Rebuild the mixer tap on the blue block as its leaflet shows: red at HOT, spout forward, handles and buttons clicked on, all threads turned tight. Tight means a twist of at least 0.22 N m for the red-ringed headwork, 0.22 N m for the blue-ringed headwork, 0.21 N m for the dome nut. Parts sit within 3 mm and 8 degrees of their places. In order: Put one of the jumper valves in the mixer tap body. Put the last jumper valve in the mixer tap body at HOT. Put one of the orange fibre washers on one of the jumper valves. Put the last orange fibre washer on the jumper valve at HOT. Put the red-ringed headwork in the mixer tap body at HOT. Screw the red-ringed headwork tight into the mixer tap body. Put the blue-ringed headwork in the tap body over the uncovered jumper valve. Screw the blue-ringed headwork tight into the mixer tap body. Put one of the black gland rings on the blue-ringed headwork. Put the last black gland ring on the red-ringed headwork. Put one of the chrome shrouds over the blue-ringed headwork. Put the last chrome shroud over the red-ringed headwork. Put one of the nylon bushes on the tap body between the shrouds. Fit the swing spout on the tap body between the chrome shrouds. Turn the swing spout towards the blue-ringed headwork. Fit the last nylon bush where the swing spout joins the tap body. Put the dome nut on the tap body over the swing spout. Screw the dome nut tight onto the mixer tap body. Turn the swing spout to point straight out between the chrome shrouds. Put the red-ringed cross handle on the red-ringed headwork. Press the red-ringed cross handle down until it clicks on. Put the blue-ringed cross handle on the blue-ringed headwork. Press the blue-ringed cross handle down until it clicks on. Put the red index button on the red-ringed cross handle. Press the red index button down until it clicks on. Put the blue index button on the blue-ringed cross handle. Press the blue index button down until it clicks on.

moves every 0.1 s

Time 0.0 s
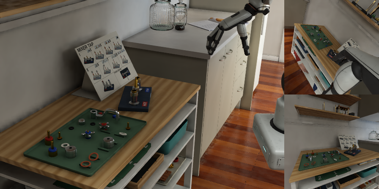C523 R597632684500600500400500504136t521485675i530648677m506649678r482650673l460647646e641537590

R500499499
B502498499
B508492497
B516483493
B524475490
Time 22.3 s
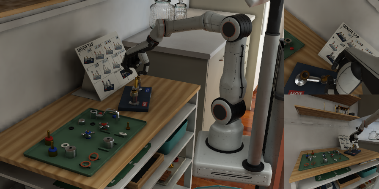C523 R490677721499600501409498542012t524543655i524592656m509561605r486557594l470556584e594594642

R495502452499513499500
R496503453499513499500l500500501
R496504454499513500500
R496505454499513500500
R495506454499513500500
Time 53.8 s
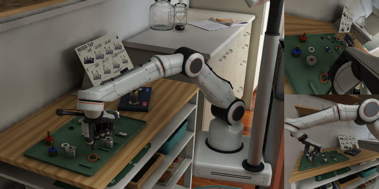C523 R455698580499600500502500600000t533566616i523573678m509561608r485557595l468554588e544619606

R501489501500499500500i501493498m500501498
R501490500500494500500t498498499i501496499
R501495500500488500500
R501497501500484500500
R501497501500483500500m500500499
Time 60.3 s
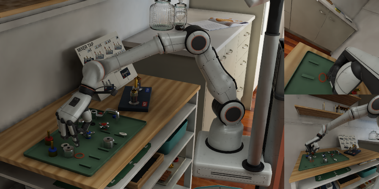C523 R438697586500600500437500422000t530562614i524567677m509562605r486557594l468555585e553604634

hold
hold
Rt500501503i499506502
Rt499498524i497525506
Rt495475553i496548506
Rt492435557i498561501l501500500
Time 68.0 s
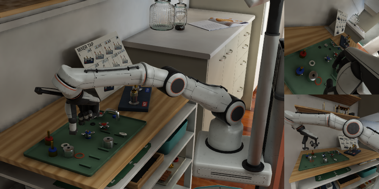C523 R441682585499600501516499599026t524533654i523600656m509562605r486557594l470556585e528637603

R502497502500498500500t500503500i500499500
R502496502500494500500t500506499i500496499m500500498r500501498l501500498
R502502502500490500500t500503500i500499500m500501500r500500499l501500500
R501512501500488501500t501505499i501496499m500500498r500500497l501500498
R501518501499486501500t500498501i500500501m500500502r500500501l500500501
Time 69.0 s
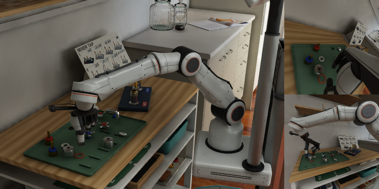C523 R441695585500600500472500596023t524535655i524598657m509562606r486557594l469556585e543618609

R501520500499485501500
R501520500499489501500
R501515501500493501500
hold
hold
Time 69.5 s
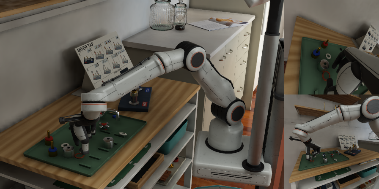C523 R441704585499600500455500589023t524535655i524598657m509562606r486557594l469556585e546614611

hold
hold
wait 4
R501497500500507500500t500497500i500503500
R501495500500513500500
R501498500500516500500
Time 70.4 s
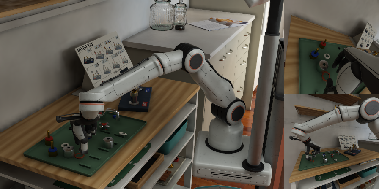C523 R441703585499600500464500593026t524533655i524600657m509562606r486557594l469556585e544616610

R501503500500518500500
R501505500500518500500
R501505500500518499500
R501505500500518499500
R501506501499518500500
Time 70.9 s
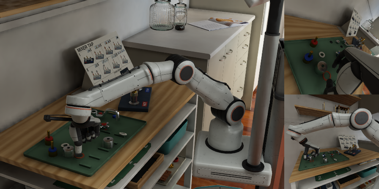C523 R441706585499600500498500600027t524533655i524600657m509562606r486557594l469556585e535627606

R501507501500516500500
R501508501500512500500
R501512501500507499500
R501513501
R500510500
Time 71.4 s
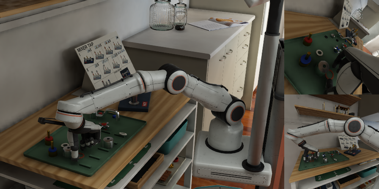C523 R441712585499600500517500599027t524533655i524600657m509562606r486557594l469556585e529635604

R501505500
hold
hold
Rt501506500i500498501
Rt501508500i500496501
hold
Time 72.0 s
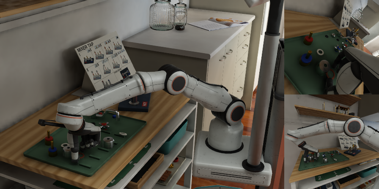C523 R441713585499600501517500599021t524537655i524599656m509562606r486557594l469556585e529635604

Ri500495501
Ri501495501
hold
Rt500501500i500495500
Rt500499499i500499499m500500499l501500499
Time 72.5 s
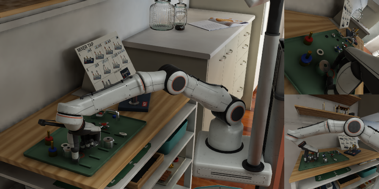C523 R441712585499600501517500599016t524540655i525593656m509562606r486557594l469556585e529635604

Rt500501499i500497499m500500496r500501496l501500497
Rt500502498m500499495r500500496l501500496
Rt500504499i500497500m500500495r500500496
R501496500m500500495r500500496l501501496
R501492500m500500496r500500496
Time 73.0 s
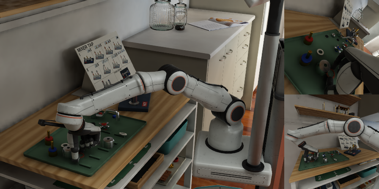C523 R441712585499600500517500599016t524540654i524593656m509562599r486557589l470556580e529635604

R501488501i500496499m500500496r500501496l501501497
R501487501t500502499i500497499m500500496r500501496l500501497
R501491501m500501498r500502498
Rm500501500l500500499
Rr499501501l500499501
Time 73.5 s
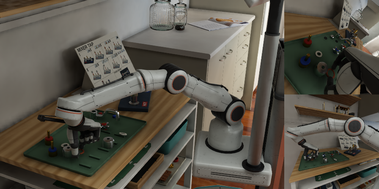C523 R441708585499600500517500599016t524540654i524593657m509562595r486559585l469557576e530635604

Rm500500502
R502497501
R504490506
R506481512
R511475524500498501500
R517476535500497500500
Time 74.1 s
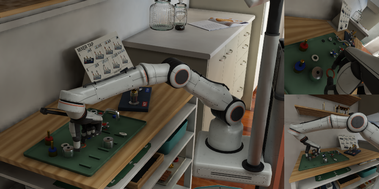C523 R443702590499600500515500599016t524540654i524593657m509562596r485559585l469557577e534627608

R521477543500497500500
R522479546500497500500
R523480547500497500500
R522482546501497499500i501496498m500500499
R522484547501497499500t501503499m500500498r500500499l501501499
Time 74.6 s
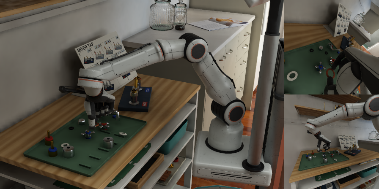C523 R453691615498600499509501600016t524540654i524593657m509562596r485559585l469557577e550608622

R523486548501497499500t501504499m500501497r500501498l501501498
R523487549501497500500m500501497r500501497
R523487549502496500500t500504499
R523488549502496499500m500500498r500501498l500501499
R523489549501497499500
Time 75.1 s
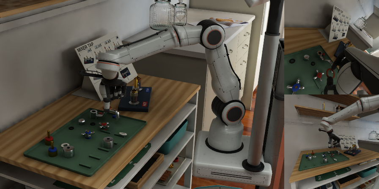C523 R465684641499600499502501600017t525539655i525592656m509563592r486560582l469558575e568598634

R523490549501497500500
R523490549501496500500
R523491549501496500500
R523493550501497500500
R524494550502497500500
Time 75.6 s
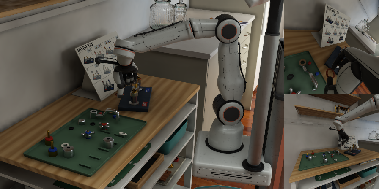C523 R476680668498600498494502600017t525539655i525592656m509563592r486560582l469559574e585594641

R523495549502497499500
R523497549501497499500
R522500549501497500500
R521503545502497500500
R518507538502498500500
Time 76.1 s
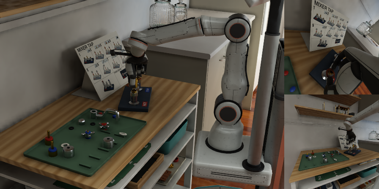C523 R487680695499600499488501599017t525539655i525592656m509563592r486560582l469559574e596594641

R512513526
R506515515
R502510506
hold
Rt500503499i500497499m500500501
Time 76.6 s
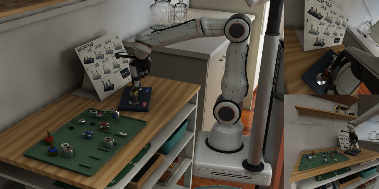C523 R490685702499600500487500599017t525539655i525592656m509563592r486560582l469559574e596594641

Rm500500502r500499502l501499502
Rm500499503r500499503
Rm500499503l501499502
R500500500l501499502
R500501500
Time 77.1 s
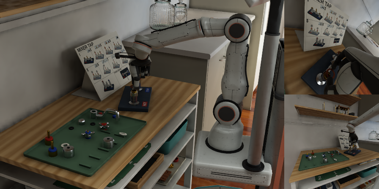C523 R490685702499600500487500599016t525539655i524592656m509562595r486559585l469557577e596594641

hold
hold
hold
R500505500
R500511500
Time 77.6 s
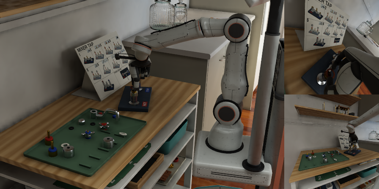C523 R490687702499600500487500599016t525539655i524592656m509562595r486559585l470557577e595594641

R501512500
R501509500
R501508500
R500507500
R501506500
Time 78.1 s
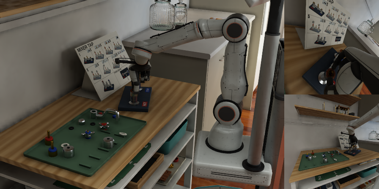C523 R490692702499600500487500599016t524539655i524592656m509562595r486559585l470557577e594594641

hold
Rm500500501
hold
Rm500500499l500500499
Rt500501500i500499500m500500499l500500499
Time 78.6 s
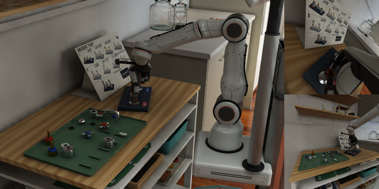C523 R490692703499600500487500599016t524539655i524592656m509562595r486559585l469557577e594594641

Rt500499500i500501500l500500501
R500500499500499500500t500498500i500501500l500500501
R500499499t500497500i500502500
R500494500t500497500i500502500
R501490500t499495500i499505500m500500502r500500501l501500501
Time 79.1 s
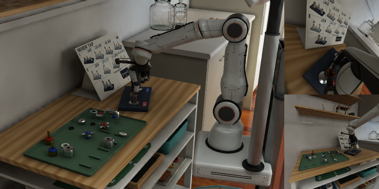C523 R490691702499600500486500599021t524536655i524596656m509562595r486559585l469557578e594594641

R501486500i499505500m500500506r500500503l501499503
R500485501m500500507r500500504l501498504
R500490501m500500507l501498504
Rr500500503l501500503
Rm500500503r500500503l501500502
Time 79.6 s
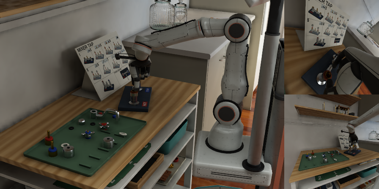C523 R490686702499600500486500599027t523532655i523600656m509562604r486559590l470555583e596594641

Rl500501502
R501498500r500499502
R501492500l500500501
R500484500r500499501
R500477500r500499501
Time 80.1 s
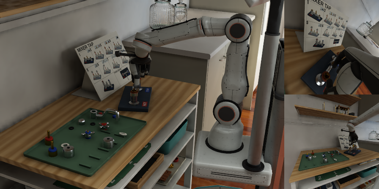C523 R490681702499600500486500599027t523533655i523600656m509562605r486558593l470555585e596594640

R500473500
R500474500
R501479500
R501488500
R500495500
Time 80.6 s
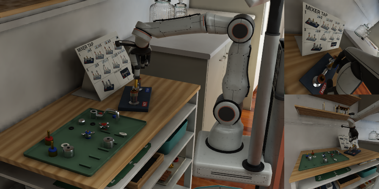C523 R490671702499600500487500599027t523533655i523600656m509562605r486557594l470555585e599594640

hold
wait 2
Rt500497505i500505507m500500506
Rt500485516i501520518m499507531
Rt502466521i506537520m498539561
Rt500461514i509539511m499572561
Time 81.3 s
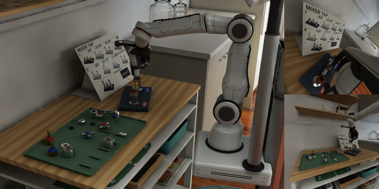C523 R490671702499600500487500599059t524516671i524623675m507570641r486557594l470555585e598594640

Rt499470504i508521503m499575537
Rt497486499i505506500m503545509
Rt498493499i502503500m502521501
Ri501504499
hold
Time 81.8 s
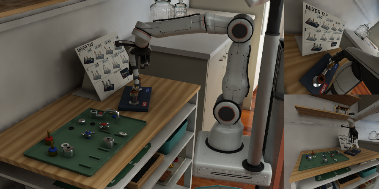C523 R490671702499600500486500599136t521484675i533648677m509648678r486557594l470555585e598594640

hold
R499490498t500503501i500493501m500497499
R495481494500497500500t500509501i500488501m500492499
R487481486500491500500t500511502i500486501m500489500
R479487478500485500500t500511500i500488500m500487500
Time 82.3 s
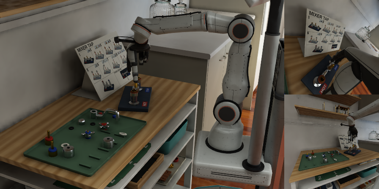C523 R488665699499600500480500598124t521493677i533637678m509641678r486557594l470555585e599594640

R475492475500482500500t500511500i500489500m500487500
R475495474500482500500t500510500i500489500m500488500
R476497475499482501500t500512500i500489500m500488500
R477499475499482501500t500511500i500489500m500488500
R477501476499482501500t500510500i500489500m500488500
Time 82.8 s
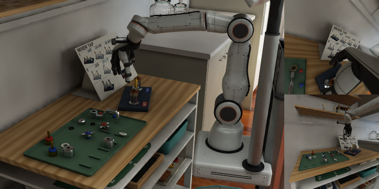C523 R475663685500600501449499586088t522510677i533618678m509621678r486557594l470555585e598594640

R477501476499482501500t500510500i500488500m500488500
R478501477499482501500t500510500i500488500m500488500
R478502477499482501500t500510500i500494500m500488500
R479502478499482501500t500510500i500494500m500495500
R479503478499482502500t500510500m500496500
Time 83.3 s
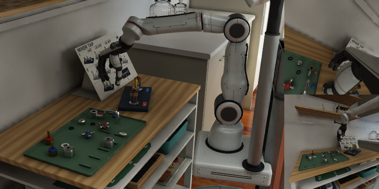C523 R463664672501600501423500564057t522525677i533604678m509603678r486557594l470555585e594594641

R479503478499482502500t500510499i500492499m500494499r500500499l501500498
R479503479499482501500t500500499i500499500m500498500r500499500l501500500
R480503479499482501500t500504499i500498499m500498499
R480503479499482501500t500499500i500503500m500502500r500500501l500500501
R480504479499482501500
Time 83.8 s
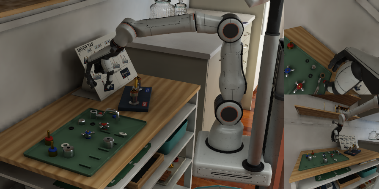C523 R451665659500600501406500534045t522533676i533599677m509600677r486557594l470555585e587594642

R480504479499482501500t500499501m500502501
R480504479499482501500
R480505479499482501500
R480505479499482501500
R480505479498482501500
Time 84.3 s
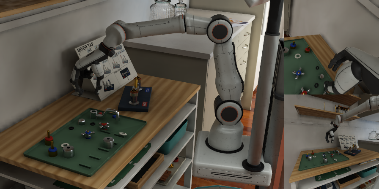C523 R441668647500600501400500500048t521532677i533601678m509601678r486557594l470555585e576596643

R480505480498482501500
R480506480499483501500
R480506479499483501500
R479506478499482501500
R479507478498482501500
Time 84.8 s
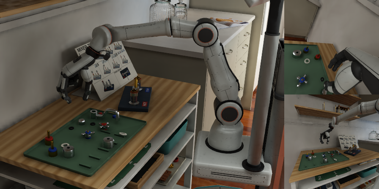C523 R429671635500600501406500467048t521532677i533601678m509601678r486557594l470555585e562600644

R479508478498482500500
R479508478499482500500
R479508478499482501500
R479509478499482501500
R478511477499482500500
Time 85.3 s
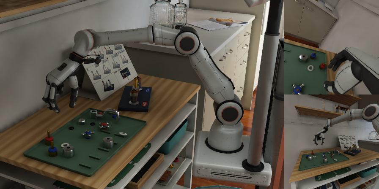C523 R418676623500600501422501437048t521532677i533601678m509601678r486557594l470555585e544610643

R477512476498482500500
R477513477498483501500
R479515479499484501500
R481517480499485500500
R487519486499490500500
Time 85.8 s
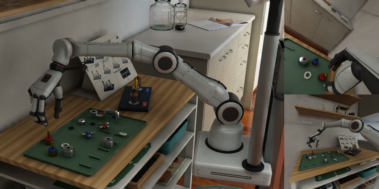C523 R406684609500600501447501415048t521532677i533601678m509601678r486557594l470555585e522631641

R493520494499496500500
R498512499499499501500
R500504500
hold
R501499501500500500500
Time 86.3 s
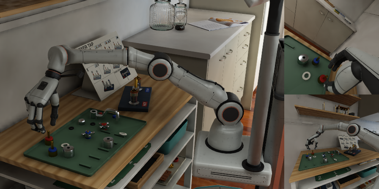C523 R404690607500600500450500413048t521532677i533601678m509601678r486557594l470555585e519635641

hold
hold
hold
hold
R502498501
hold
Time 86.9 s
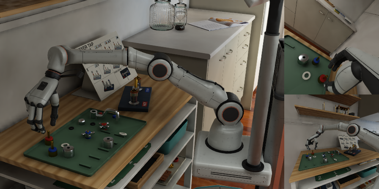C523 R404690607500600500450500413048t521532677i533601678m509601678r486557594l470555585e519636641

R502498501
hold
hold
R502511501
R502524501
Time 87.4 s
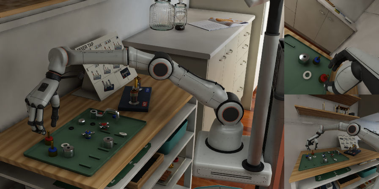C523 R405693608500600500450500413048t521532677i533601678m509601678r486557594l470555585e520635641

R501531500
R501529500
R501522500
R501515501
R501507501
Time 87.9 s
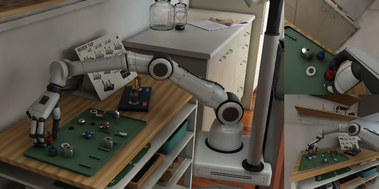C523 R405706607500600500450500413048t521532677i533601678m509601678r486557594l470555585e520635641

hold
hold
Rt500504500i500498500m500497500
Rt500506500i500496500m500495500
Rt500506500m500495500
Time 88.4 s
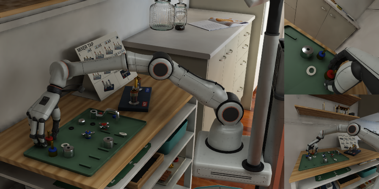C523 R405706607500600500450500413040t522536677i533598678m509598678r486557594l470555585e520635641

Rt500505500i500496500m500495500
Rt500504500i500496500m500495500
Rt500505500m500495500
Rt500499500i500496500m500495500
Ri500496501m500495500
